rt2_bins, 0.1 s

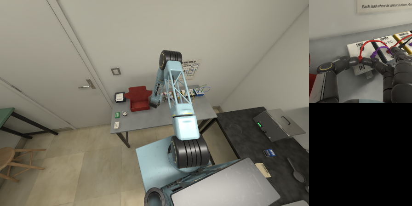R 758 -140 58, 68 -45 -58, -53 -85 4, 4, tips 0 -16 159, 30 94 177, 0 11 161, -30 94 176. Camera 8 179 1025, 56 -20 -80, -34 -94 0

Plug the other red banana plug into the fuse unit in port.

0 128 128 128 128 128 128 255 128 128 128 128 128 128 128 128 128 128 128 128
